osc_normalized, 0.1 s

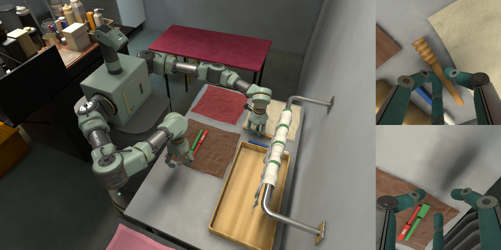R 411 -170 884, 0 0 -100, -100 -1 0, 49, tips 0 -33 147, 28 16 147, -28 17 147. L 670 191 808, 6 0 -100, 5 100 0, 7, tips 0 19 146, 6 -6 144, -6 -6 144. Base. Camera 732 -695 1769, -31 61 -73, 91 42 -4

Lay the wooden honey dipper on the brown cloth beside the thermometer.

[0.000, 0.000, 0.000, 0.000, 0.000, 0.000, 0.30, 0.000, 0.000, 0.000, 0.000, 0.000, 0.000, 0.000, 0.000, 0.000, -0.024, -0.007, 0.043, 0.000, 0.001, -0.068, 1.00, 0.000, 0.000, 0.000, 0.000, 0.000, 0.000, 0.000, 0.000, 0.000, 0.000, 0.000, 0.000]
